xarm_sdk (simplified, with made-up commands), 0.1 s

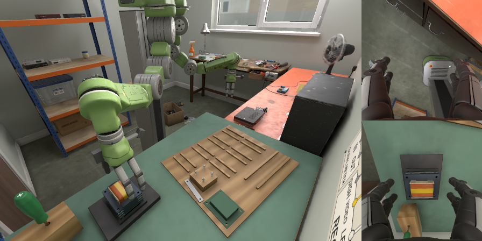R 106 -752 975, 0 -1 -100, 85 -52 0, 113, tips 19 -65 146, 18 64 147, -18 65 146, -18 -65 146. L 449 250 846, 0 0 -100, 0 -100 0, 126, tips 18 74 147, 18 -74 147, -18 -74 147, -18 74 147. Base. Camera 349 -1036 1378, -19 82 -54, 98 21 -3
right.set_servo_cartesian([105.5, -752.2, 974.8, 179.9, 0.5, 58.7])
right.set_gripper_position(761)
right.move_thumb(18.6, -64.6, 146.3)
right.move_index(18.4, 64.2, 146.5)
right.move_middle(-18.4, 65.1, 146.4)
right.move_ring(-18.4, -64.7, 146.3)
left.set_servo_cartesian([449.4, 250.5, 846.0, -179.9, 0.0, -0.1])
left.set_gripper_position(850)
left.move_thumb(18.4, 74.0, 146.6)
left.move_index(18.4, -74.1, 146.5)
left.move_middle(-18.4, -74.1, 146.5)
left.move_ring(-18.4, 74.1, 146.5)
base.move(0.0, 0.0, 0.0)

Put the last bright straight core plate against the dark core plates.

right.set_gripper_position(849)
right.move_thumb(18.6, -71.0, 146.8)
right.move_index(18.4, 74.0, 146.8)
right.move_middle(-18.4, 73.8, 146.4)
right.move_ring(-18.4, -73.7, 146.3)
left.set_servo_cartesian([449.4, 250.6, 846.0, -179.9, 0.0, -0.1])
base.move(0.1, 0.0, 0.0)
